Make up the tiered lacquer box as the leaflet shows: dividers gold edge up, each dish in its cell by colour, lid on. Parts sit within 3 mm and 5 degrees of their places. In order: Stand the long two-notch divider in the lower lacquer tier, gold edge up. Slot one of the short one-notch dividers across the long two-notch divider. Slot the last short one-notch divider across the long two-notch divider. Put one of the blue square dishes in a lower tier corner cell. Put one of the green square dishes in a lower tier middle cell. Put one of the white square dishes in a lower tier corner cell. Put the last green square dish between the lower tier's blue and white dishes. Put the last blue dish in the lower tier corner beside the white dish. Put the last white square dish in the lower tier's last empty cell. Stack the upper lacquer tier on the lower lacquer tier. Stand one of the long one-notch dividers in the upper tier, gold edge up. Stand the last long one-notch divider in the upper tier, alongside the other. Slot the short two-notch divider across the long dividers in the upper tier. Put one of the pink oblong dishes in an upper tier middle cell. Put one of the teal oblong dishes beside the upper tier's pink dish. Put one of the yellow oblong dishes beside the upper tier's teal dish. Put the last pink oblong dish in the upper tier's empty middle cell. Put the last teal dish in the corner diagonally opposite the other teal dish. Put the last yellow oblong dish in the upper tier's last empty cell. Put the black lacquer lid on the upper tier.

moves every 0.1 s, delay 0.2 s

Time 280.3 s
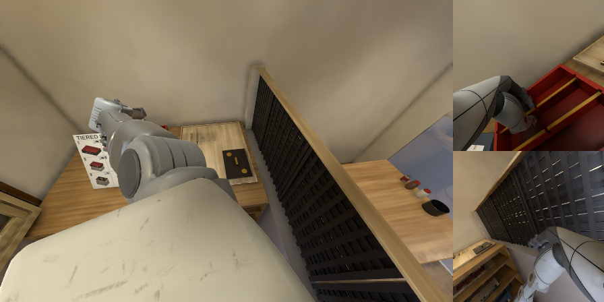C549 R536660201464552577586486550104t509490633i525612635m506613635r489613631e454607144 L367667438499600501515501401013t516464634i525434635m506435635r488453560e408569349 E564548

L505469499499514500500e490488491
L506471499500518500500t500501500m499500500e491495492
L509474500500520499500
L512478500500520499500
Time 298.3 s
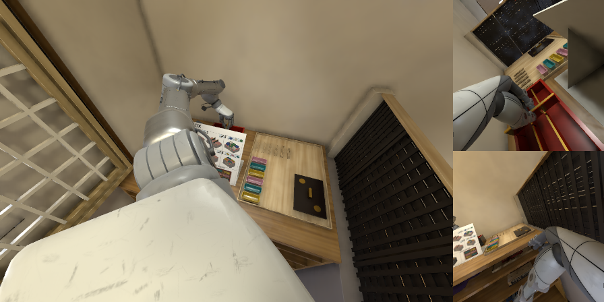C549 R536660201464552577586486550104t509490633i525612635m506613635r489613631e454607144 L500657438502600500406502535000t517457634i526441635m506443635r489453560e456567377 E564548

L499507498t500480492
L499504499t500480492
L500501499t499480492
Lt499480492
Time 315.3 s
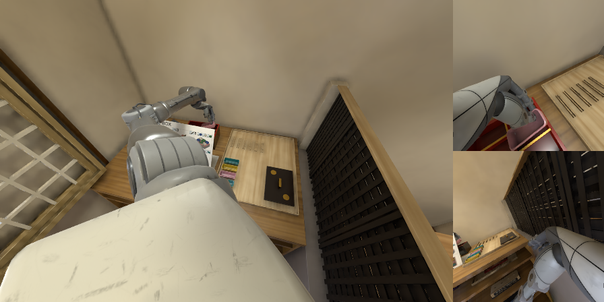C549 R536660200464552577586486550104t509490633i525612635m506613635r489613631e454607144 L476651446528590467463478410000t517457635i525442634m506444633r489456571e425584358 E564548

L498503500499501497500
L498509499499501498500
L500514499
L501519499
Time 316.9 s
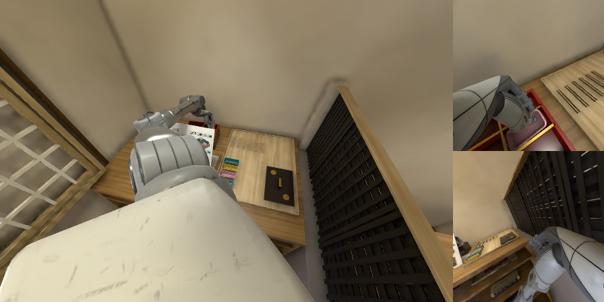C549 R536660201464552577586486550104t509490633i525612635m506613635r489613631e454607144 L475664446530589466462478410004t517461633i524440634m506443631r489456571e431592358 E564548

Lt500499501i502497500m501493503
Li501497500m502493503
Lt500498500i500498500m502493503
Lm502493503
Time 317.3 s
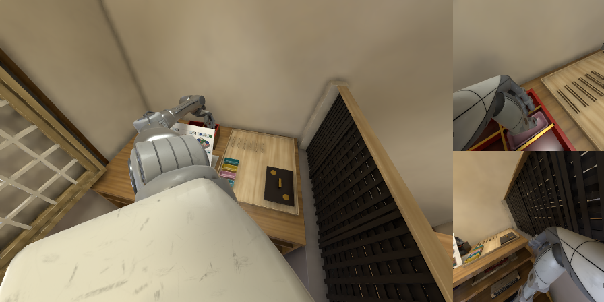C549 R536660201464552577586486550104t509490633i525612635m506613635r489613631e454607145 L475664447530589466462479410011t516465635i525436634m506440632r489456571e431592359 E564548

Lm501493503
Lm500493503
Lm499493503
Lm499493503
Lm499493503
L500499500i500497502m500497503
L500489500t500499499i500496501m501496502
L502479497t500500499i500500501m501497503e488486499
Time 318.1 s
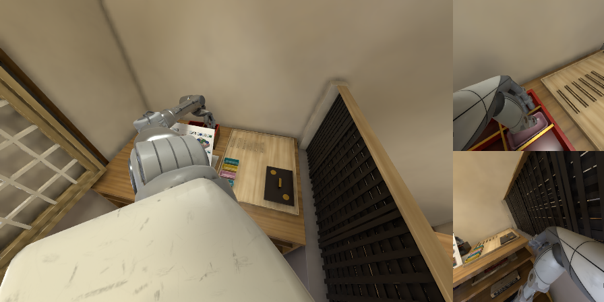C549 R536660201464552577586486550104t509490633i525612635m506613635r489613631e454607145 L475664447530589466462479410012t516464635i525435634m506437633r489456571e431592359 E564548

L511478485501500502500m500500501
L522484470501499504500t500501500m500501500
L529490460502499506500
L533495457502500507500
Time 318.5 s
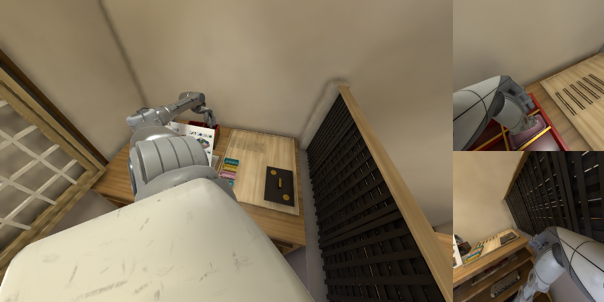C549 R536660200464552577586486550104t509490633i525612635m506613635r489613631e454607144 L478657442528590467463478410014t516464634i525434636m507434636r489456571e422586355 E564548

L534498457502500507500
L534500458502499507500
L534500457502499508500
L534500457501499508500
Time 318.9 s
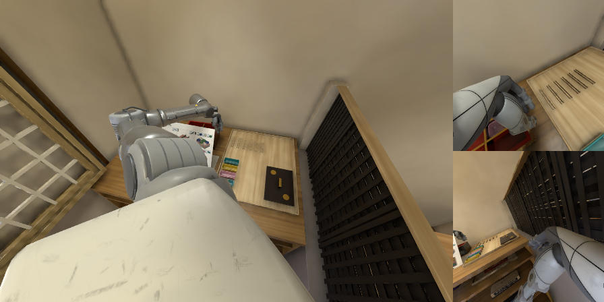C549 R536660201464552577586486550104t509490633i525612635m506613635r489613631e454607145 L491655425518594471466478408014t516464634i525434635m507435635r489456571e415584351 E564548

L534502457501499508500
L533506458501499508500
L531511462501499508500
L527518467501500508500
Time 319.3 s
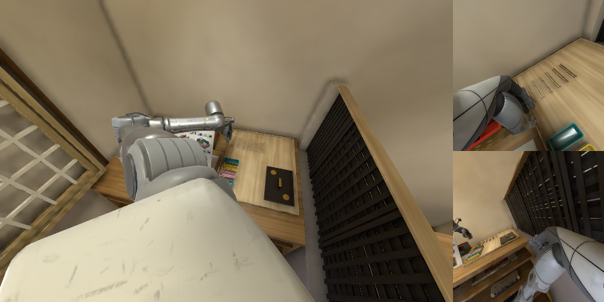C549 R536660201464552577586486550104t509490633i525612635m506613635r489613631e454607145 L505656406507596474471477407014t516464634i525434635m507435635r489456571e419590351 E564548

L517525479501500506500
L508530490501500505500
L503528496500500503500
L501522498500500502500
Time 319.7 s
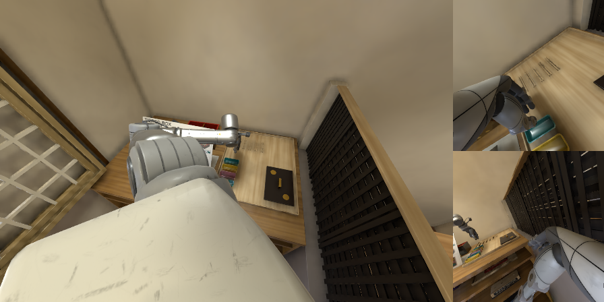C549 R536660201464552577586486550104t509490633i525612635m506613635r489613631e453607145 L514665395497597477475477406014t516464634i525434635m507435635r489456571e427599352 E564548

L501512499
L500503499
hold
L500499499
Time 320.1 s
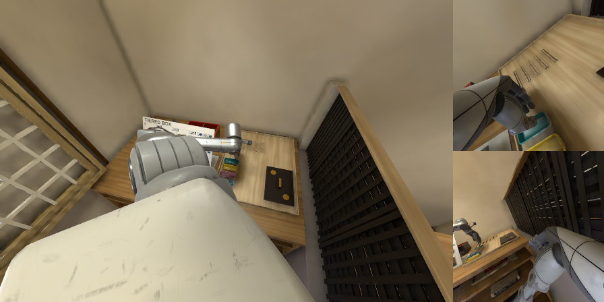C549 R536660201464552577586486550104t509490633i525612635m506613635r489613631e454607145 L515673394494597477475476406014t516464634i525434635m507435635r489456571e429603350 E564548

L500501499
L500510499
L500520499
L500522499
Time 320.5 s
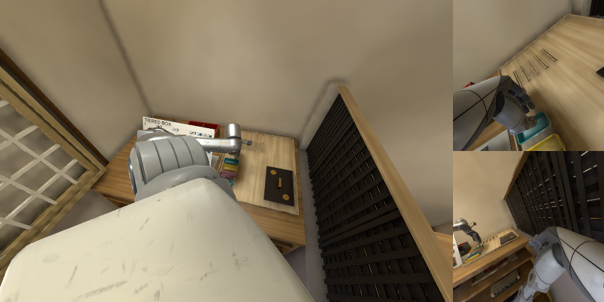C549 R536660201464552577586486550104t509490633i525612635m506613635r489613631e454607145 L514674394494597477475476406014t516464634i525434635m507435635r489456571e429603350 E564548

L501517499
L500509499
hold
L500500499
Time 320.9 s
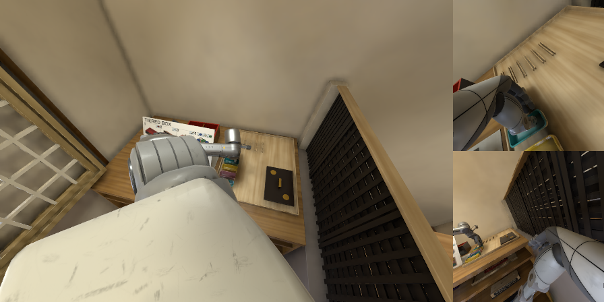C549 R536660201464552577586486550104t509490633i525612635m506613635r489613631e454607145 L514683394494597476475476406014t516464634i525434635m507435635r489456571e431608348 E564548

hold
Lt501495501i500504500m500504500
Li500505499m499506498
Lt501493500i500506499m499506498
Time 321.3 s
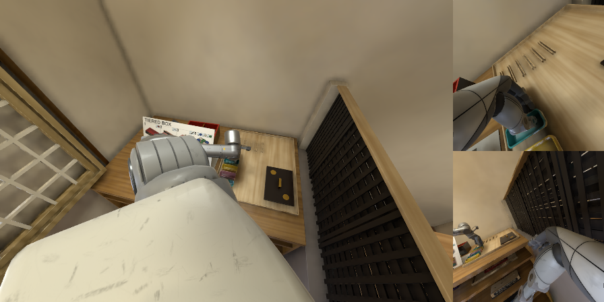C549 R536660201464552577586486550104t509490633i525612635m506613635r489613631e454607145 L514683394494597477475476406013t516464634i525435636m507435635r489456571e431608348 E564548

Lt501494499i499506498m499506497
Li499506498m500506498
Lt501495498i499506498
Lt501493498i499506498m500505498
